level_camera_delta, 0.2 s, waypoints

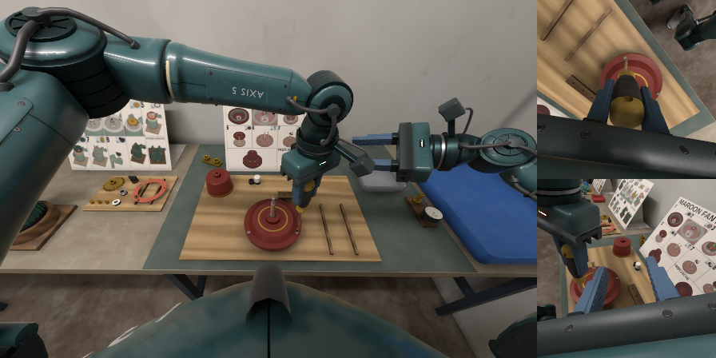R 191 245 332, -88 28 38, 29 -32 90, 50. L 79 316 272, -1 100 0, -83 -1 -56, 32. Base. Head 0 45. Camera 1336, 0 70 71, 100 0 0

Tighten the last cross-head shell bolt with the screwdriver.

R500500500 L501500500500445500486 B500500500
